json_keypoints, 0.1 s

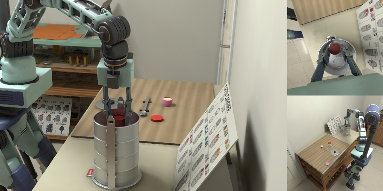R 504 -345 1047, -1 21 -98, 100 2 -1, 42. Base. Camera 748 -1457 1552, -14 92 -36, 99 16 2
{"arm": {"points": [505.3, -370.2, 1164.5, 473.3, -345.3, 1047.4, 535.1, -344.0, 1047.1]}, "base": [0.0, 0.0, 0.000]}

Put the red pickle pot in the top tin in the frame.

{"arm": {"points": [505.3, -370.2, 1164.0, 466.2, -345.4, 1046.9, 542.1, -343.8, 1046.5]}, "base": [-0.1, 0.0, 0.000]}
